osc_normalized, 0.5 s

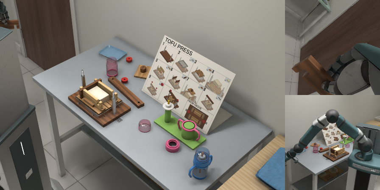R 350 -586 969, -2 -22 -97, 56 -81 17, 7, tips 15 36 124, 22 58 125, 5 59 125. Base. Camera -1142 918 2137, 31 -70 -65, -91 -42 1

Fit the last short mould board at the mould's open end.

[-0.005, -0.002, -0.001, 0.000, 0.000, 0.000, 1.00, 0.000, 0.000, 0.000, 0.000, 0.000, 0.000, 0.000, 0.000, 0.000, 0.586, -0.061, -0.346]
